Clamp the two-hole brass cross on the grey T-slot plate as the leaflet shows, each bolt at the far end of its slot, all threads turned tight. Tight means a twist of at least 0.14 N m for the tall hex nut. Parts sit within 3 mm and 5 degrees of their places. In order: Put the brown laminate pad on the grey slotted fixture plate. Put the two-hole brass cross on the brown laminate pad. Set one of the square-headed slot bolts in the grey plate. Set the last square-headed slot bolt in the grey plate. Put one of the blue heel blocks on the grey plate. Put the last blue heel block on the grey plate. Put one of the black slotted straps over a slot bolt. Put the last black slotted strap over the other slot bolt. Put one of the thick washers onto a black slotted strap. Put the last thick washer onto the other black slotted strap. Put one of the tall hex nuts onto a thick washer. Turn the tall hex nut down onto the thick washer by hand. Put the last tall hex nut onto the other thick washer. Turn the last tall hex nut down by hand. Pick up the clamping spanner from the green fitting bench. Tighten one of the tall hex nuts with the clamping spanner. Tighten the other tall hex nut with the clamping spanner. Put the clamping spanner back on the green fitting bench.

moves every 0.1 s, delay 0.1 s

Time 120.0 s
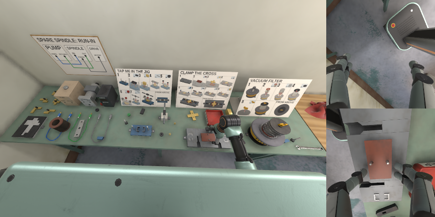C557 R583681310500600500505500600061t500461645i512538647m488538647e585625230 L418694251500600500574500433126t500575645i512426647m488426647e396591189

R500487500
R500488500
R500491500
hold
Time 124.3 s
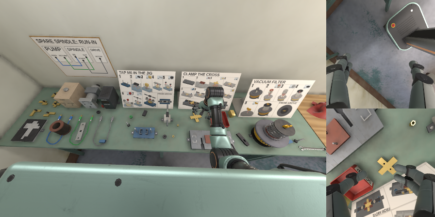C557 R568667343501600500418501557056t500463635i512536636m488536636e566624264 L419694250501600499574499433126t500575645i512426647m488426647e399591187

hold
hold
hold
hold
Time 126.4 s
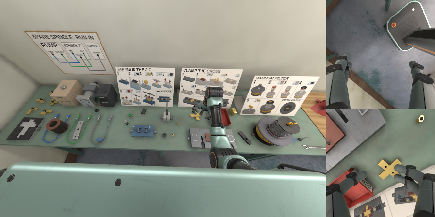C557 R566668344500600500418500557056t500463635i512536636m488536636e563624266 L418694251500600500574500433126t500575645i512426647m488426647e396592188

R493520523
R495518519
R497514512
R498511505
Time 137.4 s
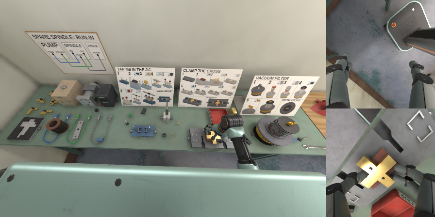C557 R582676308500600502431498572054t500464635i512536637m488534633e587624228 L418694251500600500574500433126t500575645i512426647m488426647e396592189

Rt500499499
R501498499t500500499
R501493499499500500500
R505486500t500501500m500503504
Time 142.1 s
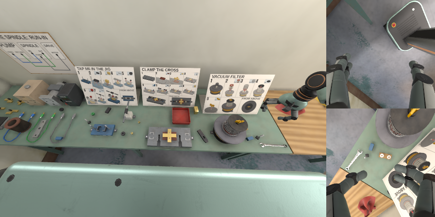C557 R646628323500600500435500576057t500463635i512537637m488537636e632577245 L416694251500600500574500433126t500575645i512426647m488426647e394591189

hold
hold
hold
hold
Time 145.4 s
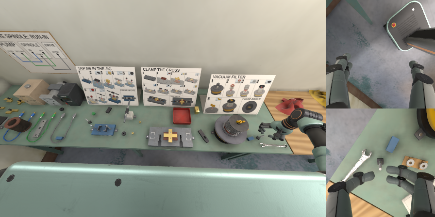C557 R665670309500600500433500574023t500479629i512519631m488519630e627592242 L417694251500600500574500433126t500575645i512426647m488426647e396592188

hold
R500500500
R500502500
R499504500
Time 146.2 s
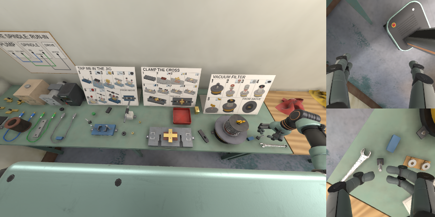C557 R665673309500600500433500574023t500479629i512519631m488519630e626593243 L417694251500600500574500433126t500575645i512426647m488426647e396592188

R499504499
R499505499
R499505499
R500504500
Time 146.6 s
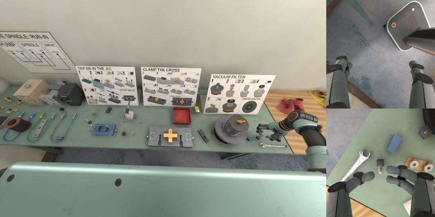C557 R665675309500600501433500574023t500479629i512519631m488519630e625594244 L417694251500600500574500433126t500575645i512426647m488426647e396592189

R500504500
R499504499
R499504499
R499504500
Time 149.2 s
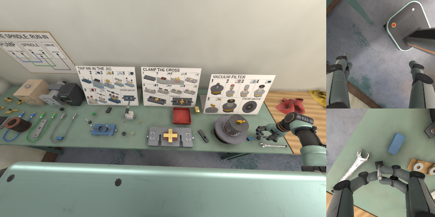C557 R665679309500600500433500574000t500489629i512508631m488504629e623597246 L417694251500600500574500433126t500575645i512426647m488426647e396592188

Rm500501501
R500496500
R500491500
R498485500
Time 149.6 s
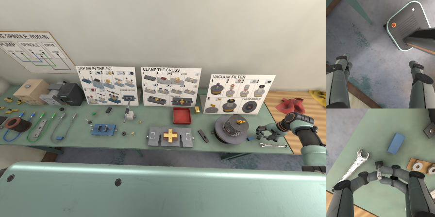C557 R665678309500600501433500574000t500489629i512507631m488505629e623596246 L417694251500600500574500433126t500575645i512426647m488426647e396592188

R495479500
R489474503500502500500
R480470506500507501500
R472465509500510501500
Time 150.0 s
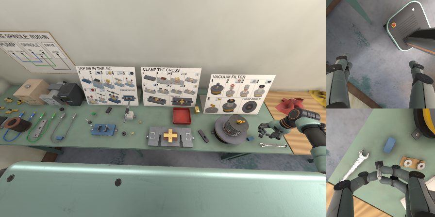C557 R662669311501600501435500576000t500489629i512507631m488505630e627592242 L417694251500600500574500433126t500575645i512426647m488426647e396592189

R466459511500512500500t500502499
R463455512500513500500t500503499i500496498m500499500
R461454513500513501500
R461454513500513501500t500503498
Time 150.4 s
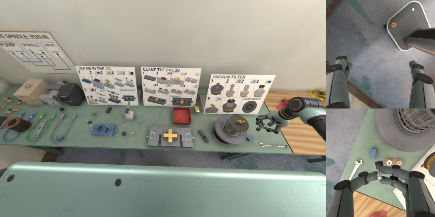C557 R647651316501600501450500587000t500489629i512507631m488504630e632582238 L417694251500600500574500433126t500575645i512426647m488426647e396592189

R461453512500514501500t500504497i500495497m500499499
R460456508500515501500m500499499
R457459502500515501500t500504498
R452466493500515501500
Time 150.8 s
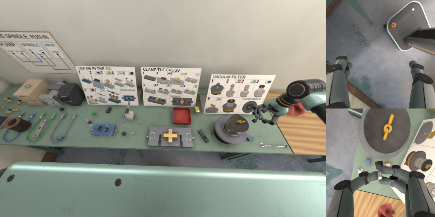C557 R630631320501600501470499595000t500489629i512508631m488503629e634577240 L417694251500600500574500433126t500575645i512426647m488426647e396592188

R449476483500517500500i500494497m500499500
R446488478500518500500
R447501477499517501500
R454511480499516502500
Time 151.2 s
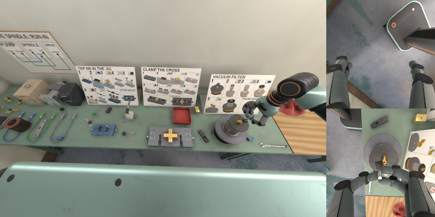C557 R607623313502600501495499600000t500489629i512508631m488503629e637570240 L418694251500600500574500433126t500575645i512426647m488426647e396592189

R465516485500514501500t500503498i500495497m500501500
R474517489500510500500
R483512493500506500500t500501499i500496498m500502501
R490506495
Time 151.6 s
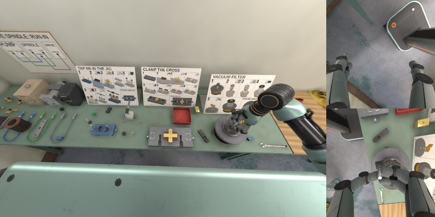C557 R593630307501600501513499599000t500489629i512508631m488503629e629589239 L418694251500600500574500433126t500575645i512426647m488426647e396592188

R496502498500501500500
hold
hold
R500499499
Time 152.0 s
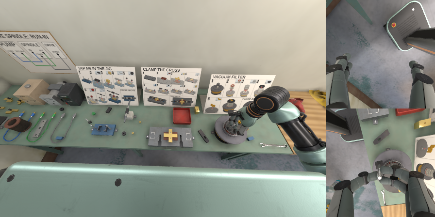C557 R591631307501600501515499599000t500489630i512507631m488504630e625595239 L418694251500600500574500433126t500575645i512426647m488426647e396592189

hold
hold
B500503500
B500512500
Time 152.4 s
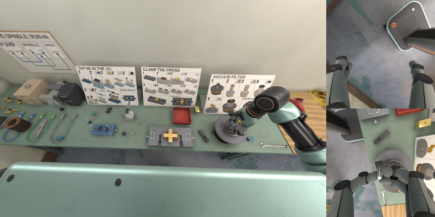C557 R591631307501600500515499599000t500489630i512507631m488504630e626594239 L417694251500600500574500433126t500575645i512426647m488426647e396592189

B500525501
B500538501
B500549501
B500556501
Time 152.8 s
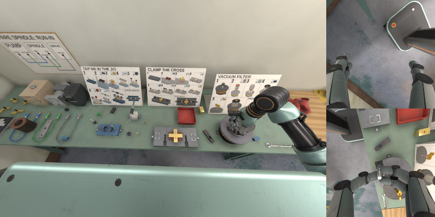C557 R590632307500600500515500599000t500489630i512507631m488504630e626594239 L416693251499600500574500433126t500575645i512426647m488426647e396592189

B499561502
B499563502
B500560502
B500555501
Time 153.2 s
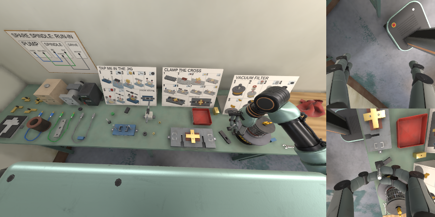C557 R591631307501600500515499599000t500489630i512507631m488504630e630594238 L418694251500600500574500433126t500575645i512426647m488426647e400592188

B500546501
B500537501
B500523501
B500511500
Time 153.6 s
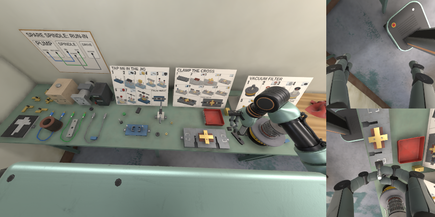C557 R592631307501600500515499599000t500489630i512507631m488504630e629594238 L419694251501600500574499433126t500575645i512426647m488426647e399592188

hold
hold
hold
hold
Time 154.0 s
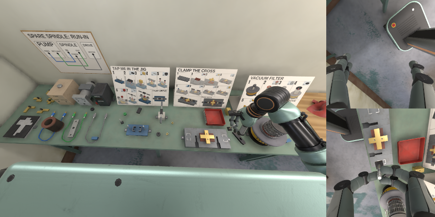C557 R591631307500600500515500599000t500489630i512507631m488504630e625594239 L417694251500600500574500433126t500575645i512426647m488426647e395592188

R496498500500500500500
hold
hold
hold
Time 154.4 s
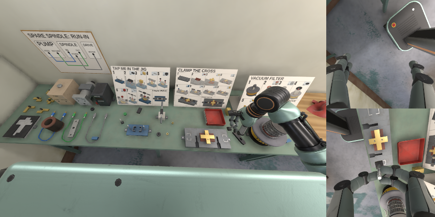C557 R591631307500600500515500599000t500489630i512507631m488504630e626594238 L418694251500600500574500433126t500575645i512426647m488426647e397592188

R501507497500500498500
R499517494500501496500
R497528489501501494500
R497537486503501492500
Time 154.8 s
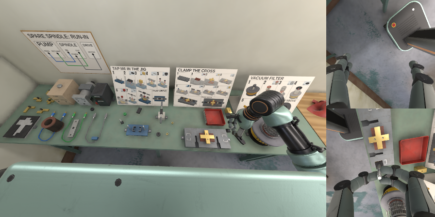C557 R591637305504600501516499599000t500489630i512507631m488504630e622599237 L417694251500600500574500433126t500575645i512426647m488426647e396592188

R498543485502502491500t500502499
R498545485499503490500t500503499
R498542485499502489500m500499500
R498537487500502490500t500503498i500495497
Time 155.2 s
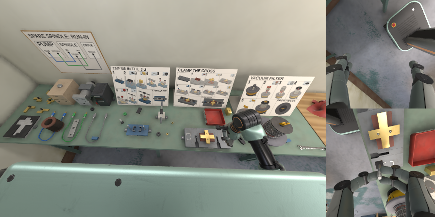C557 R590656299518598501519496598000t500489630i512507631m488504630e603616226 L417694251500600500574500433126t500575645i512426647m488426647e396592189

R499528490500501493500t500504498m500499499
R499519493500500495500t500504497m500499499
R500513497t500503498
R500511499t500502499i500496498m500501501
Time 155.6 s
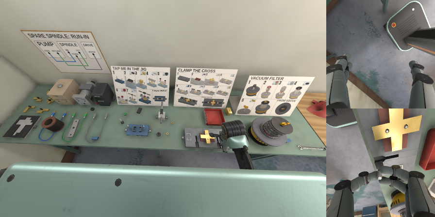C557 R590667295527596501519494598000t500489630i512507631m488503629e585623217 L418694251500600500574500433126t500575645i512426647m488426647e396592189

R501507499
R500502500
R500500500
hold
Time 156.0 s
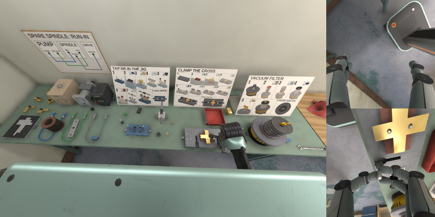C557 R590670295527596501519494598000t500489630i512507631m488504630e583623216 L418694251500600500574500433126t500575645i512426647m488426647e396592189

hold
hold
hold
hold
R501500501
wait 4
R500499499
hold
hold
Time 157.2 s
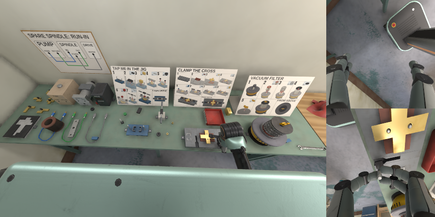C557 R590670295527596501519494598000t500489630i512507631m488504630e583623216 L418694251500600500574500433126t500575645i512426647m488426647e396592189

hold
R501500499501502499500
R502501498502506497500
R502502498501506497500
R501503499
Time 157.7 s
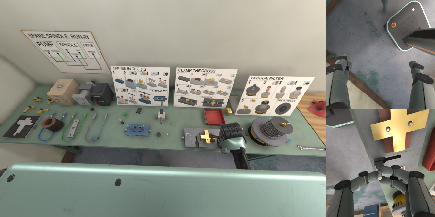C557 R591670294529596501523492597000t500489630i512507631m488504630e582624216 L418694251500600500574500433126t500575645i512426647m488426647e396592189

R500503500500501500500
R500503500
R500502500
R498501500
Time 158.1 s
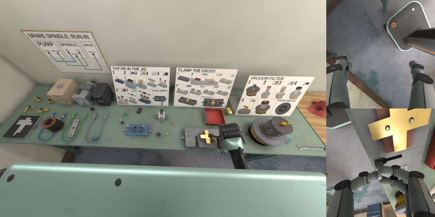C557 R591672294530595500526492596000t500489630i512507631m488504630e581624216 L418694251500600500574500433126t500575645i512426647m488426647e396592189

R497501500
R497500501
R498500501
R498501500
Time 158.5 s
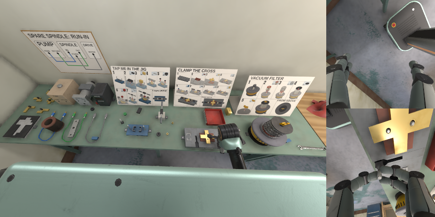C557 R590672294530595500526492596000t500489630i512507631m488504630e578625216 L418694251500600500574500433126t500575645i512426647m488426647e396592189

R499501500501500502500
R501502499501500505500
R503503499500500507500
R504503500500500509500
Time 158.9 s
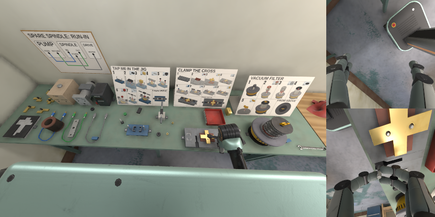C557 R590673294527596501526492596000t500489630i512507631m488504630e581624215 L418694251500600500574500433126t500575645i512426647m488426647e396592189

R505504500500500510500
R505504500500500509500
R503504500501500508500
R502503499501500507500
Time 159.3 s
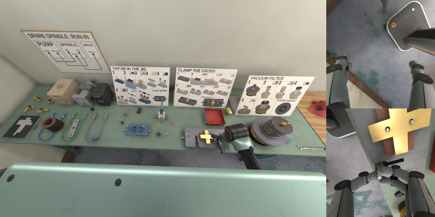C557 R591675294514599501527495596000t500489630i512507631m488504630e595618216 L418694251500600500574500433126t500575645i512426647m488426647e396592189

R502502499500500505500
R501501500500500503500
hold
hold
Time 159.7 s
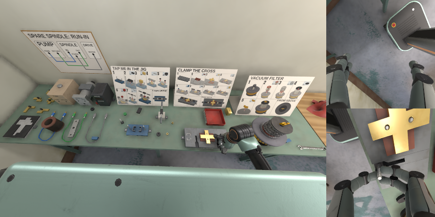C557 R592676294506600502527497596000t500489630i512507631m488504630e602614216 L418694251500600500574500433126t500575645i512426647m488426647e396592189

Rt500501499i500497498
Ri500499500
Rt500499500i500501500
Rt500498500i500502500m500502500
Rt500496500i500504500m500504500
Rt500495500i500505500m500505500
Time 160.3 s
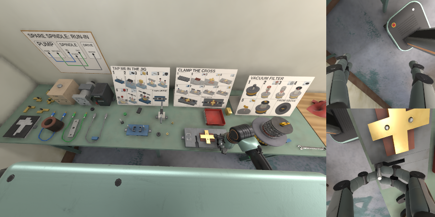C557 R592676294506600502527497596002t500487630i512508631m488505630e602614216 L418694251500600500574500433126t500575645i512426647m488426647e396592189

Rt500490500i500512500m500514501
Rt500494501i500510500
Rt500497500
Rm500504500
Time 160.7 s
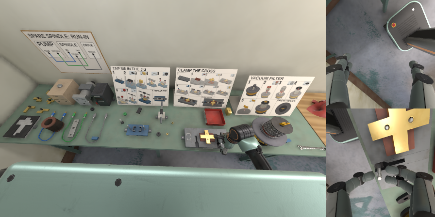C557 R592676294506600502527497596022t500479630i512519631m488517631e602614216 L418694251500600500574500433126t500575645i512426647m488426647e396592189

hold
hold
Ri500500499
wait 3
R500501500500499500500
R499502500499496501500
R498502500499494502500
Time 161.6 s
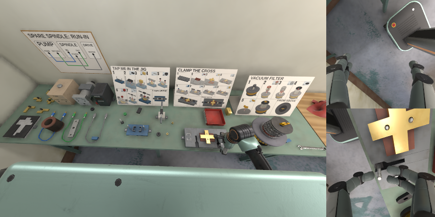C557 R592676294506600502526497596024t500479630i512520630m488520631e602614215 L418694251500600500574500433126t500575645i512426647m488426647e396592189

R498503500499492502500
R498504500499491502500
R497504501499490503500
R497504502499491503500
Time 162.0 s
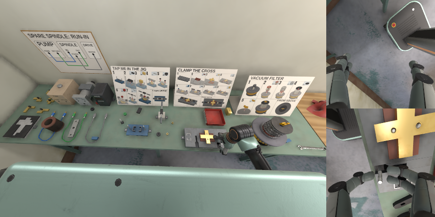C557 R591678294503600501515499599024t500479630i512520630m488520631e602614216 L418694251500600500574500433126t500575645i512426647m488426647e396592189

R498503503499494502500
R500501504500497501500
R500500505500498500500
R500500506
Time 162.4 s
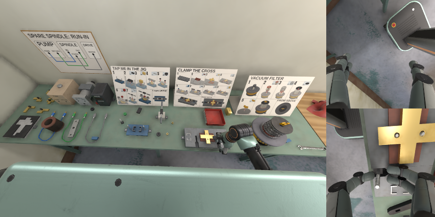C557 R590679296500600500506500600024t500479630i512520630m488520631e601615218 L418694251500600500574500433126t500575645i512426647m488426647e396592189

R500500506
R500499505
R500499506
R500500506
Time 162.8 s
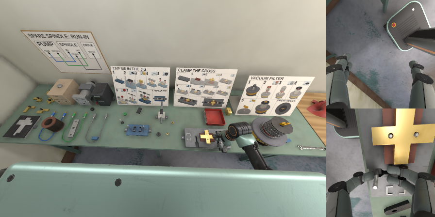C557 R590679298500600499505501600024t500479630i512520630m488520631e599617220 L418694251500600500574500433126t500575645i512426647m488426647e396592189

R500500505
R500499505
R501499506
R501500506
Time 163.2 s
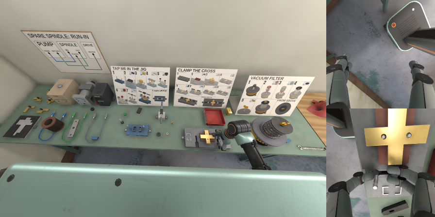C557 R590679301500600500505500600024t500479630i512520630m488520631e598618222 L418694251500600500574500433126t500575645i512426647m488426647e396592189

R500500505
R500499505
R500499506
R500500506
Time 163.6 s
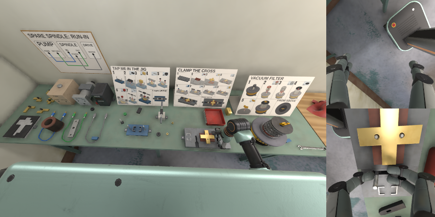C557 R590679303500600500505500600024t500479630i512520630m488520631e597619225 L418694251500600500574500433126t500575645i512426647m488426647e396592189

R500500505
R500499505
R500499505
R501499505
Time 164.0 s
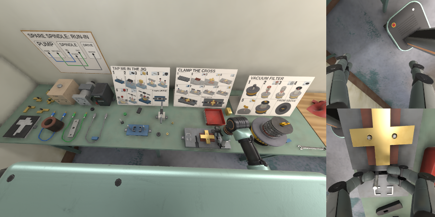C557 R590679306500600500505500600024t500479630i512520630m488520631e595620227 L418694251500600500574500433126t500575645i512426647m488426647e396592189

R501499505
R500500505
R500500504
R500499503
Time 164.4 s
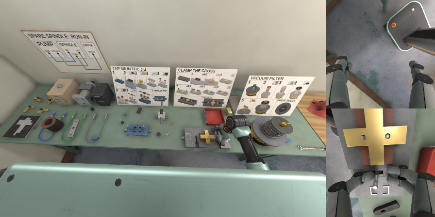C557 R590679308500600500505500600024t500479630i512520630m488520631e594621229 L418694251500600500574500433126t500575645i512426647m488426647e396592189

R500499503
R500500503
R500500503
R500499504
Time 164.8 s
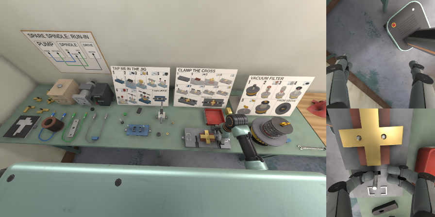C557 R590679310500600499505501600024t500479630i512520630m488520631e594622231 L418694251500600500574500433126t500575645i512426647m488426647e396592189

R500499504
R500500500t500502499
hold
Rt500503498
